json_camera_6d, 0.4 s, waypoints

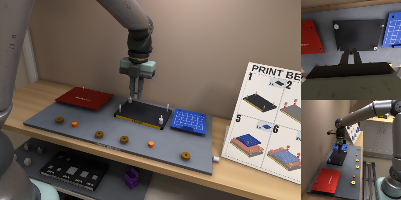R -51 -22 687, -10 88 46, 96 20 -19, 15. Camera 1261, 9 -88 -46
{"arm": {"position": [-0.051, -0.022, 0.687], "rotation": [0.262, -0.421, 0.868, 0.960, 0.204, -0.191], "gripper": 0.015}}

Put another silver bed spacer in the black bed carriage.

{"arm": {"position": [0.073, -0.019, 0.724], "rotation": [0.263, -0.423, 0.867, 0.960, 0.201, -0.193], "gripper": 0.000}}
